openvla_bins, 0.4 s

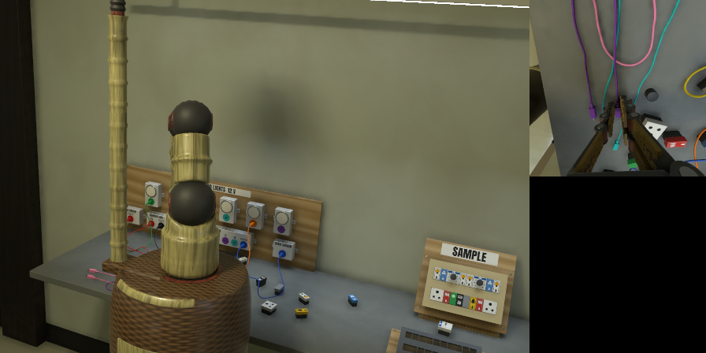R -270 428 1889, 16 96 23, 14 -26 96, 11. Base. Camera 968, 8 -96 -27

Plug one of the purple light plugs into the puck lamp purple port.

125 86 129 129 120 125 0 128 128 128
